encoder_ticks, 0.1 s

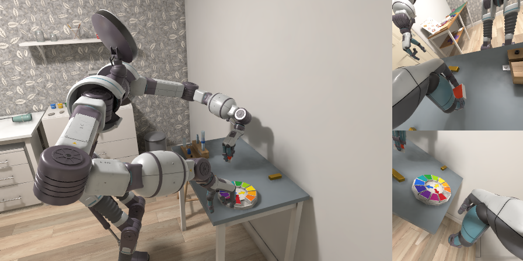R joints 102 87 -101 125 51 -38 38, 565 -390 104, 0 0 -100, 96 29 0, 46, tips 21 13 153, 21 103 155, 9 54 93. L joints 96 36 -87 85 113 -76 -85, 669 75 73, -1 1 -100, 61 79 0, 21, tips 21 -28 153, 23 -85 154, 9 -55 79. Torso joints 462. Base. Camera 440 -1241 828, 3 92 -40, 100 -4 -3
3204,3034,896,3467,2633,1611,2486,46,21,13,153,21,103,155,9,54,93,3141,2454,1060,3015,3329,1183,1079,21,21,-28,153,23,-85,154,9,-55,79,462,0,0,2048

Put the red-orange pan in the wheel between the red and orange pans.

3203,3033,895,3467,2632,1612,2487,46,21,13,153,21,103,155,9,54,93,3137,2415,1059,3028,3297,1279,1217,6,23,-45,149,25,-69,150,9,-55,79,462,0,0,2048
